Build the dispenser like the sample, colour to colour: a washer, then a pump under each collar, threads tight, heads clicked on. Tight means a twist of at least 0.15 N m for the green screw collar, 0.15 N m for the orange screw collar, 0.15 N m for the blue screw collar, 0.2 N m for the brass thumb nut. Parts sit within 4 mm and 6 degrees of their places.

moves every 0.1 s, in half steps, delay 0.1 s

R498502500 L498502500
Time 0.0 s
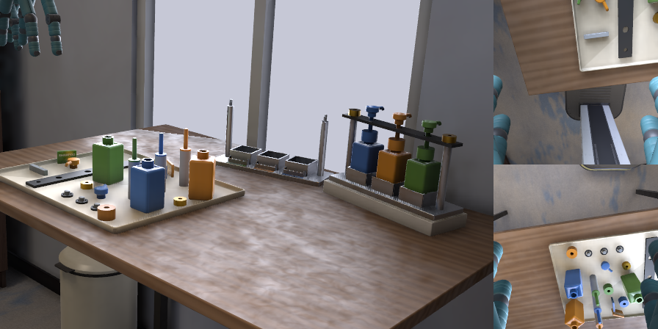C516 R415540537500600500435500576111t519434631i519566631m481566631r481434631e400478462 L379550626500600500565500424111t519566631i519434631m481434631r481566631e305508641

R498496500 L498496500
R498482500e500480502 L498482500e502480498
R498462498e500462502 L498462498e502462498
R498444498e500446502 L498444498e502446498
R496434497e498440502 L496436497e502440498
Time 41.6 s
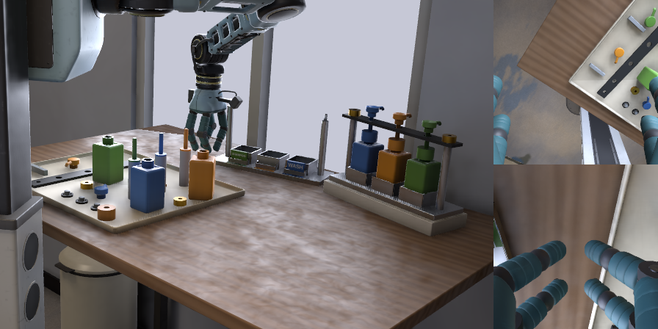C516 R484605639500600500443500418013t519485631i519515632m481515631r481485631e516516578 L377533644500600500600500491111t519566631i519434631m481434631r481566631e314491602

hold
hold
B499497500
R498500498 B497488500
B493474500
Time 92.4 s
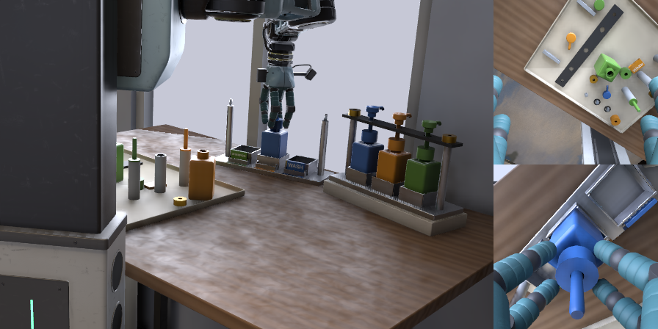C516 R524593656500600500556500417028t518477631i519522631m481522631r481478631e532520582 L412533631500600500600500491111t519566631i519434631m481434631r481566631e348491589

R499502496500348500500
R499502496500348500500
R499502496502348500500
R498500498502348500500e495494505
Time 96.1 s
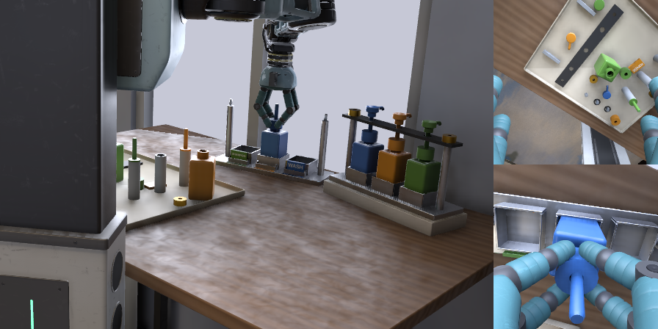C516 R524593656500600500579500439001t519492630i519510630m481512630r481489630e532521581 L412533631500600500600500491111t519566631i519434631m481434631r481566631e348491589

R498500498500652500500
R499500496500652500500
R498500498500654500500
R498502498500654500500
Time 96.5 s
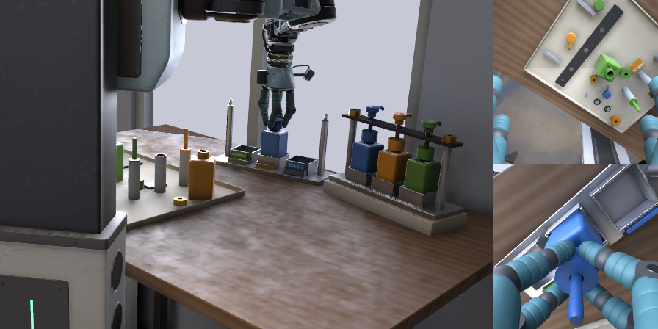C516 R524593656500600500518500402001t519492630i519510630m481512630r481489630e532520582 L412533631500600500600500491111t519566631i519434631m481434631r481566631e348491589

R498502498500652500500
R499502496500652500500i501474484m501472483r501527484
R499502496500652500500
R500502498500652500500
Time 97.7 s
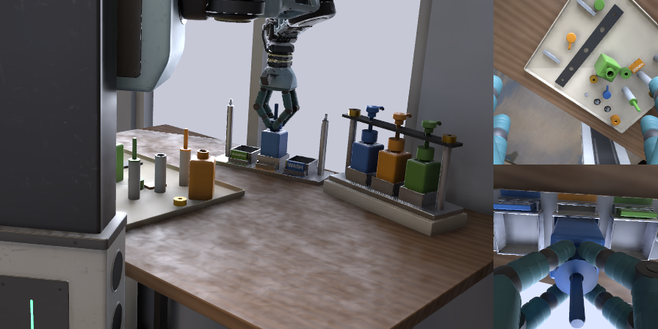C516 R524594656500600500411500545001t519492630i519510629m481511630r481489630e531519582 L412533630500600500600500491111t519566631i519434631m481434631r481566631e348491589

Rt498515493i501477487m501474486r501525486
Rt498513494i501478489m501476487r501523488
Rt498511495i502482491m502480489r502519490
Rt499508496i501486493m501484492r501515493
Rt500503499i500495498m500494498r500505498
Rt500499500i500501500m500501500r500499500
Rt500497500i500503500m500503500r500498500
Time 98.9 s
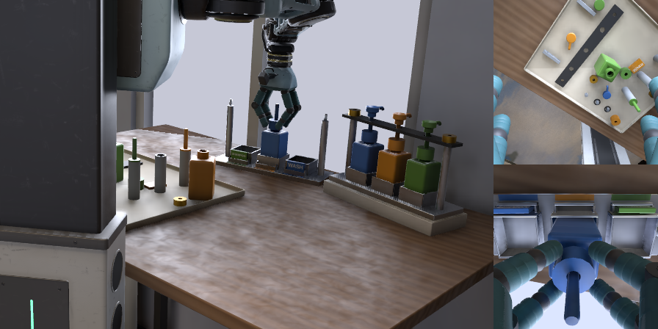C516 R524594656500600500411500546027t519478630i519522630m481523630r481478631e531518582 L412533631500600500600500491111t519566631i519434631m481434631r481566631e348491589

R501500496502454500500t500501501r500501501
R501500496502410500500r500503500
R499500496500372500500t500502500m500499500
R498500498500356500500
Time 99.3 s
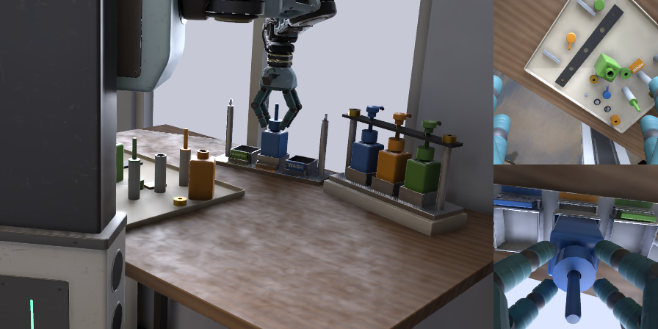C516 R524594656500600500402500520029t519477631i519522631m481523631r481477631e532519582 L412533631500600500600500491111t519566631i519434631m481434631r481566631e348491589

R498500498500350500500t500501500
R498500498500348500500
R501500496500348500500
R499500496500348500500
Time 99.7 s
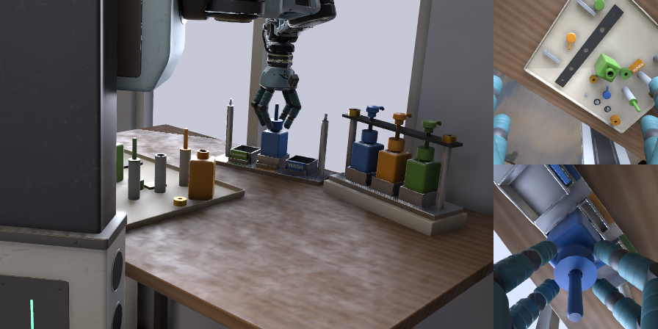C516 R524593656500600500424500435028t519478631i519522631m481522631r481478631e531520582 L412533631500600500600500491111t519566631i519434631m481434631r481566631e348491589

R499500496502348500500
R498500498502348500500
R500500498502348500500
R500500498500348500500
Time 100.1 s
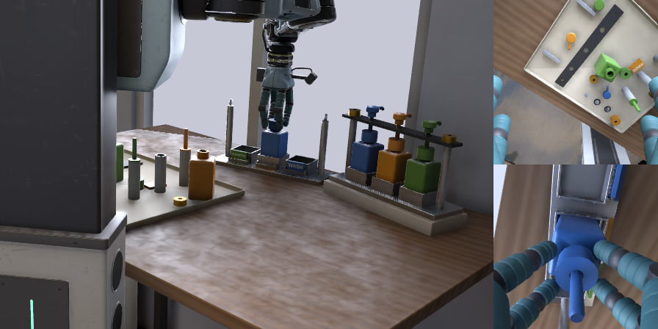C516 R524593656500600500487500401028t519478631i519522631m481522631r481478631e532520582 L412533631500600500600500491111t519566631i519434631m481434631r481566631e348491589

R499500496500348498500
R499500496500348498500
R499502496502348500500
R498502498500348500500
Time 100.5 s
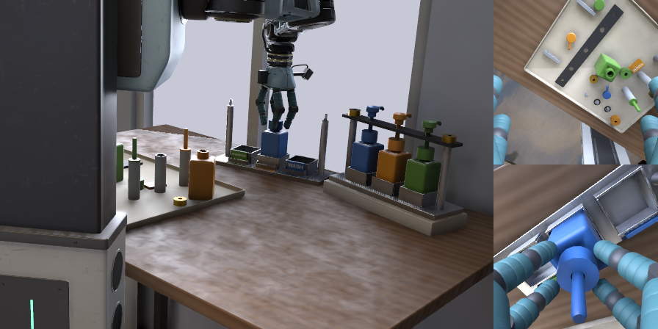C516 R524593656500600500564500423028t519478631i519522631m481522631r481478631e532521581 L412533631500600500600500491111t519566631i519434631m481434631r481566631e348491589

R500502498500348500500
R498500498500348500500e494496501
R498500498500348500500
R498500498500348500500
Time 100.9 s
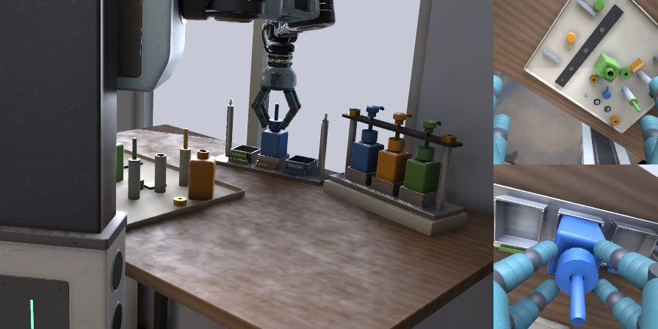C516 R524594656500600500600500496028t519478631i519522631m481522631r481478631e532521582 L412533631500600500600500491111t519566631i519434631m481434631r481566631e348491589

R501500496500348500500
R501500496500348500500
R501500496500348500500
R499502496500356500500
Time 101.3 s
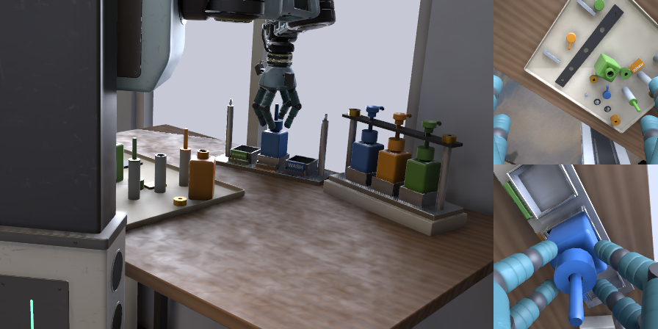C516 R524593656500600500570500571028t519478631i519522631m481522631r481478631e532521581 L412533631500600500600500491111t519566631i519434631m481434631r481566631e348491589

R498500498500394500500
R498500498500438500500
hold
hold
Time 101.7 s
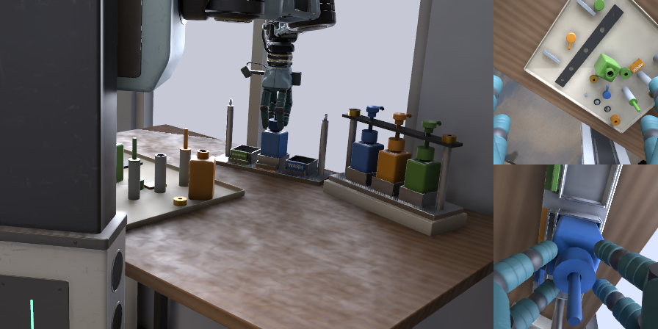C516 R524593656500600500522500598028t519478631i519522631m481522631r481478631e532521581 L412533631500600500600500491111t519566631i519434631m481434631r481566631e348491589

hold
hold
Rt500505500i500495500m500495500r500504500
hold
Rt500505500i500495500m500495500r500504500
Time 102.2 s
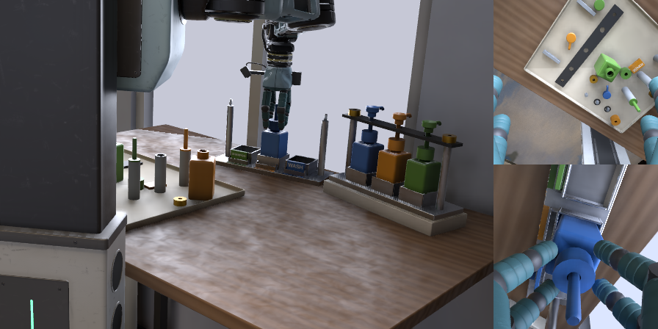C516 R524593656500600500520500598023t519480631i519520631m481520631r481479631e532521581 L412533631500600500600500491111t519566631i519434631m481434631r481566631e348491589

Rt500505500i500495500m500495500r500504500
Rt500505500i500495500m500495500r500504500
Rt500505500i500495500m500495500r500504500
Rt500501500i500495500m500499500r500502500
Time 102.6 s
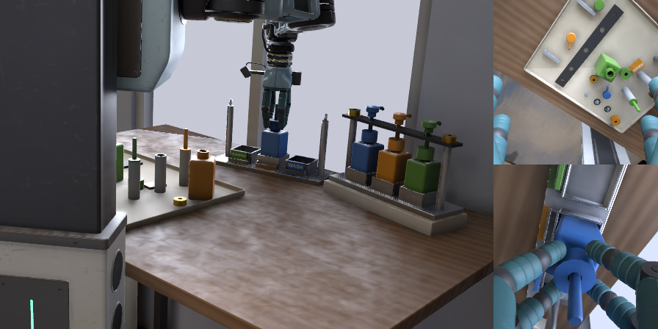C516 R524593656500600500520500598012t519486631i519514631m481515631r481483631e532521581 L412533631500600500600500491111t519566631i519434631m481434631r481566631e348491589

Rt500506497i500491496m500490496r500509497
Rt500513494i500482491m500480491r500519492
Rt500515493i500480489m500477488r500522489
R499502496500526500500i500481490m500478489r500521490
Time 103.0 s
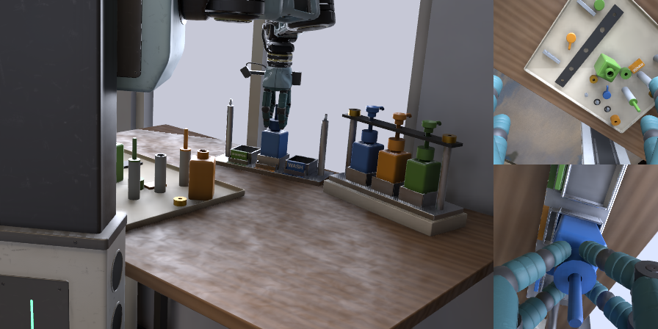C516 R524593656500600500520500598000t519492629i519508629m481513631r481485631e532521581 L412533631500600500600500491111t519566631i519434631m481434631r481566631e348491589

R499502496500572500500
R499502494500618500500t499508496i500484492
R499502496502644500500t499509496i500483491m500478489r500522490
R499502496502654500500t499511494i500480488m500475486r500525487
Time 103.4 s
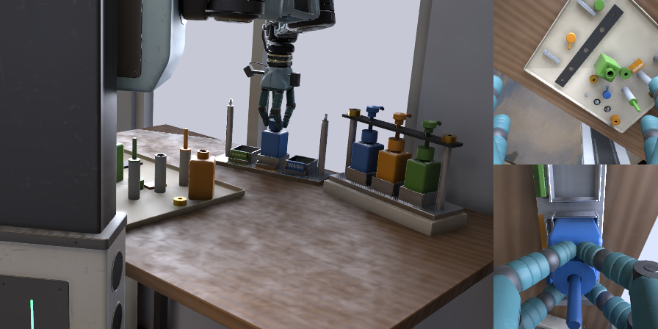C516 R524594656500600500564500577000t519493629i519507629m481512630r481486630e532521581 L412533631500600500600500491111t519566631i519434631m481434631r481566631e348491589

R498502498502658500500t499513493i500478486m500473484r500527485
R498502498500660502500i500477485m500471483r500529483e491494505
R498502498500660502500t499513493i500477486r500529484
R498500498500660500500m500472484
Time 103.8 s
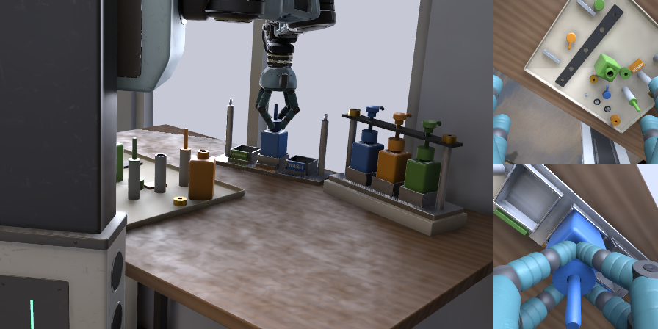C516 R524594656500600500600500501000t520495628i519506628m481512630r481486630e532521582 L412533631500600500600500491111t519566631i519434631m481434631r481566631e348491589

R498500498500660500500
R498500498500658498500
R498502498500658498500
R501502496500658498500
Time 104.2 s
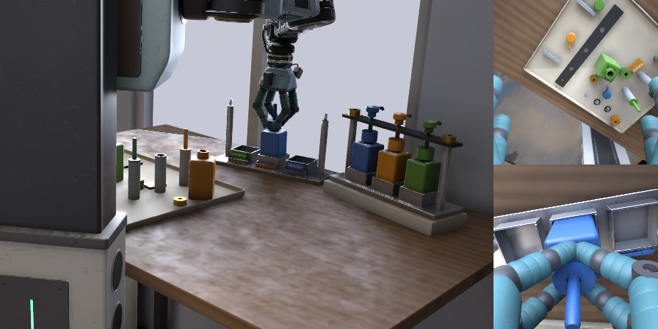C516 R524594656500600500565500424000t520495628i519506628m481512630r481486630e531520582 L412533631500600500600500491111t519566631i519434631m481434631r481566631e348491589

R501502496502660500500
R501502496502634500500
R500500498500588500500
Rt499509495i500482489m500475486r500525486
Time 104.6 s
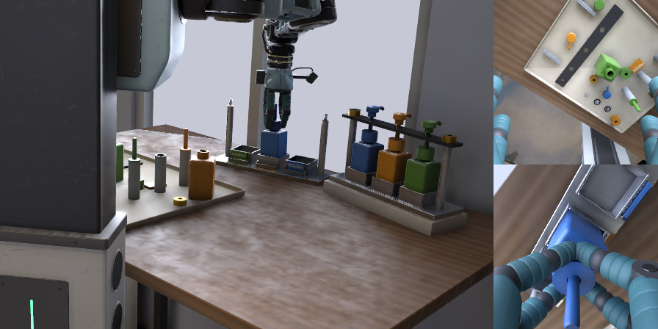C516 R524594656500600500496500400000t520495628i519505628m481512630r481486630e532520581 L412533631500600500600500491111t519566631i519434631m481434631r481566631e348491589

R498500498t499511494i500481488m500473485r500527485
Ri500480487m500472484r500528484
hold
hold
R498500498500516498500
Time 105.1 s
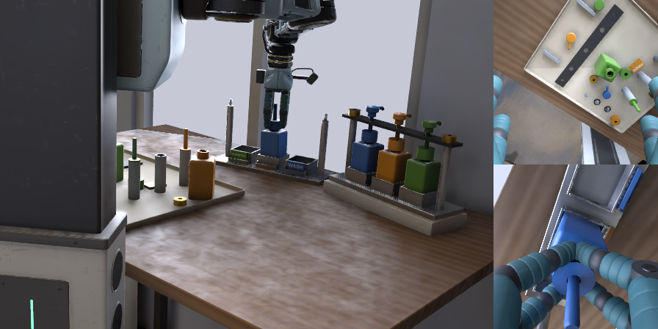C516 R524594656499600500490500400000t520495628i519505628m481512630r481486630e532520582 L412533631500600500600500491111t519566631i519434631m481434631r481566631e348491589

R498500498500526498500
R498500498500526500500
R500500498500518500500
hold
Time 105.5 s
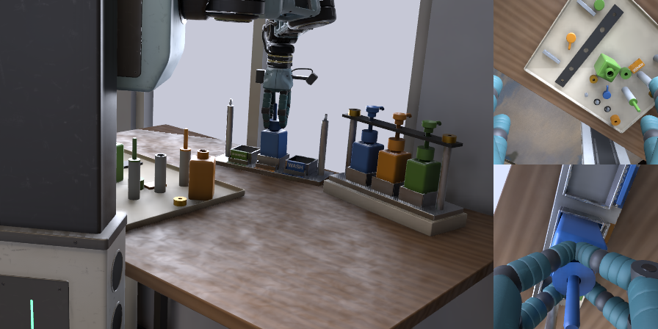C516 R524594656499600500479500402000t520495628i519505628m481512630r481486630e532520582 L412533631500600500600500491111t519566631i519434631m481434631r481566631e348491589

hold
hold
R498494498500488498500
R498484498500474498500
R498464498502474500500
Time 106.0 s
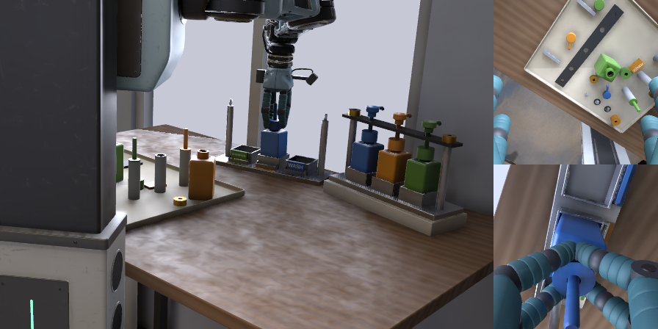C516 R524594656500600500481500402000t520495628i519505628m481512630r481486630e532520582 L412533631500600500600500491111t519566631i519434631m481434631r481566631e348491589

R503446494
R516442486500492500500
R534450477500496500500t499509495i500482489m500475486r500527486
R556470466500494500500t499511494i500480487m500473484r500529484
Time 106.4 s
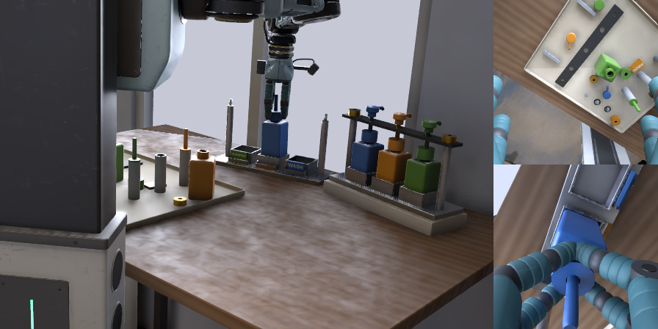C516 R525586655500600500491500400000t520496627i519505628m481511630r481485630e536516580 L412533631500600500600500491111t519566631i519434631m481434631r481566631e348491589

R571486459500494500500
R578498456500492500500
R571502459e539492468
R549504469
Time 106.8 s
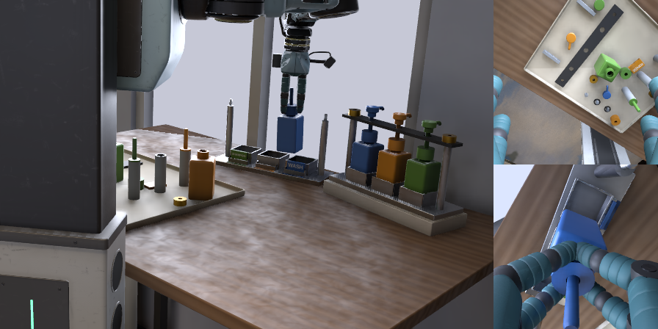C516 R536584650500600501494501400000t520496627i519505628m481511630r481485630e544514573 L412533631500600500600500491111t519566631i519434631m481434631r481566631e348491589

hold
R507500491498498500500
hold
R498500498
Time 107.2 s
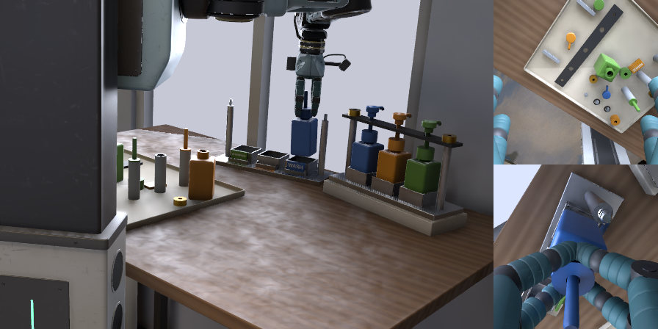C516 R541584647499600500496500400000t520496627i519505628m481511630r481485630e546514571 L412533631500600500600500491111t519566631i519434631m481434631r481566631e348490589

hold
hold
R499512496502506502500
R499524494503510507500
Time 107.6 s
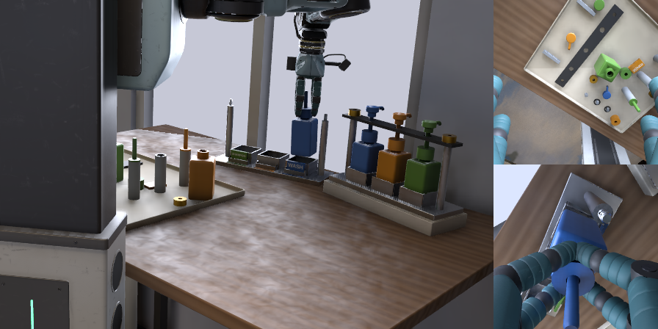C516 R541584647500600500496500400000t520496627i519505628m481511630r481485630e546514572 L412533631500600500600500491111t519566631i519434631m481434631r481566631e348490589

R499536494
R501542496
R501544496502502502500
R498542498
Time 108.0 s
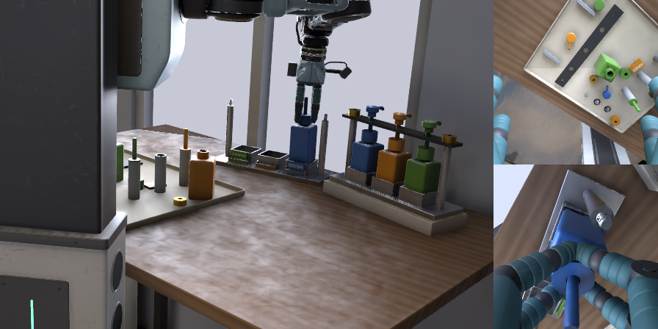C516 R541589646497600501492500400000t520496627i519505628m481511630r481485630e546517571 L412533631500600500600500491111t519566631i519434631m481434631r481566631e348490589

R498530498
R498516498
hold
hold
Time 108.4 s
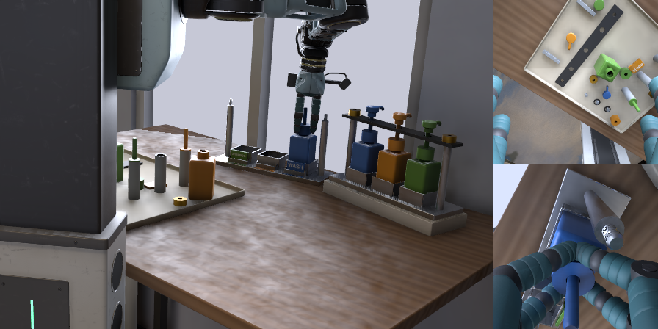C516 R541594647496600501492501400000t520496627i519505628m481511630r481485630e545519572 L412533631500600500600500491111t519566631i519434631m481434631r481566631e348490589

hold
R498502498t499510494
Rt499500499i500492495m500485492r500517492
Rt499479504i500516503m500509500r500494500
Rt499466504i500534504m500527501r500476501
Rt499465503i500537503m500531501r500474500
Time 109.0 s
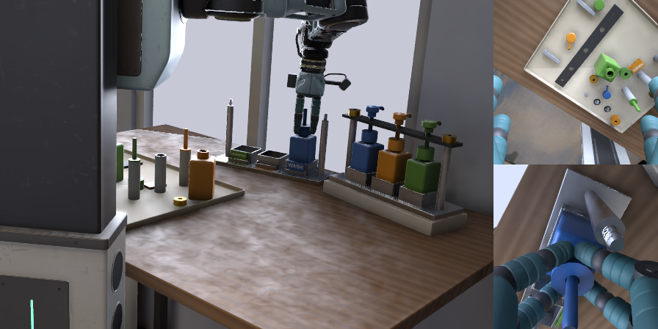C516 R541594647496600501492501400021t519478631i519516630m481519630r481479631e545519572 L412533631500600500600500491111t519566631i519434631m481434631r481566631e348490589

R498500498t499479500i500529500m500525500r500478500
Rt500493499i500512499m500511499r500490499
Rt500499500i500503500m500503500r500497500
R499496496
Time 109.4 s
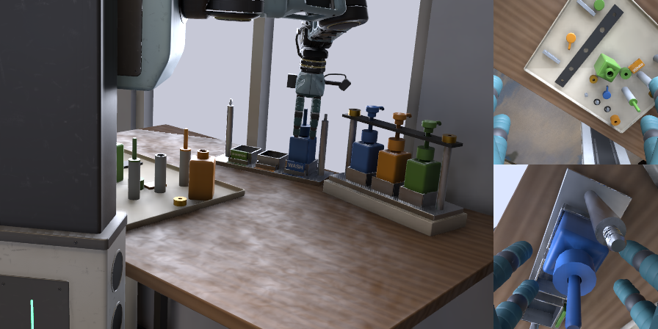C516 R541594647496600501492501400067t519458631i519542631m481542631r481459631e545519572 L412533631500600500600500491111t519566631i519434631m481434631r481566631e348490589

R499478496
R489458492500502500500
R454450483500506500500
R412454470500510500500
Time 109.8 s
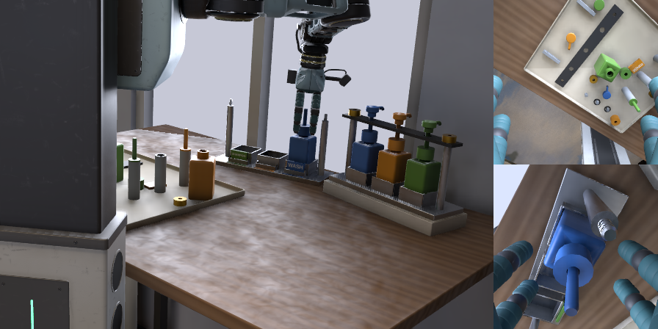C516 R539589646496600501491501400066t519459631i519541631m481541631r481459631e547516570 L412533631500600500600500491111t519566631i519434631m481434631r481566631e348490589

R371468457498516500500
R348478452498518498500e497474504 Le504500501
R336486448498520500500e485478516
R332492445498520500500e476482525
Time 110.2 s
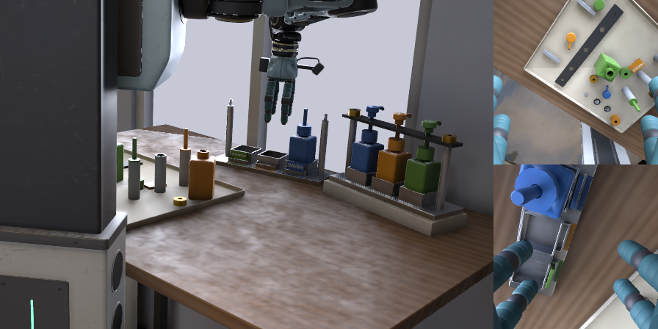C516 R515585638498600502480501402066t519459631i519541631m481541631r481459631e548512569 L412533631500600500600500491111t519566631i519434631m481434631r481566631e348491589

R333496443498520500500e464486535
R333498443498520500500
R333500443498520500500
R331502443498520500500
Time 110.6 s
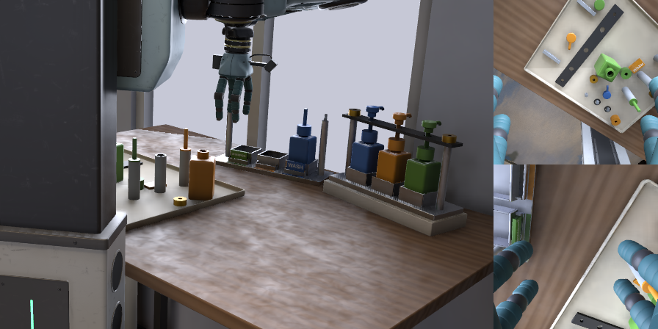C516 R492584631499600501471501404066t519459631i519541631m481541631r481459631e542510575 L412533631500600500600500491111t519566631i519434631m481434631r481566631e348491589

R331504443498520500500
R331506443498520500500
R332508445498520500500
R332510445500520502500e391502550
